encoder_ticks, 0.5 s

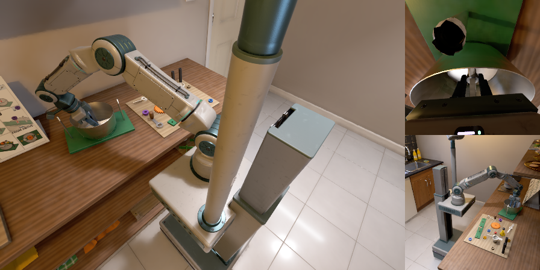R joints -20 54 14 73 -29 72 -35, 604 210 56, -8 -36 -93, 98 -21 0, 27. Torso joints 509. Base. Camera -166 336 678, 43 -52 -74, -72 -69 6
1824,2659,2204,2878,1720,2867,1645,27,509,0,0,2048

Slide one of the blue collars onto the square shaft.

1824,2656,2204,2877,1721,2870,1644,37,509,0,0,2048
